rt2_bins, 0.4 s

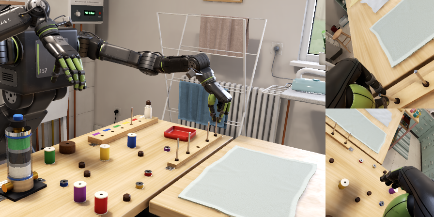R 417 -232 241, 0 0 -100, 100 0 0, 96, tips 15 -12 123, 21 106 124, 4 106 125, -13 107 122, -28 104 102. L 706 245 81, 0 0 -100, -100 -1 0, 0, tips 15 -37 124, 16 -53 126, 7 -44 69, -10 -40 61, -21 -40 55. Base. Camera 1218 -1018 476, -49 83 -26, 85 53 6

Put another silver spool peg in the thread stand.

0 128 128 128 128 128 128 0 128 128 128 128 128 128 128 128 128 128 128 128 128 128 128 120 126 167 127 127 114 255 128 128 128 128 128 128 128 127 127 128 127 127 128 128 128 128 128 128
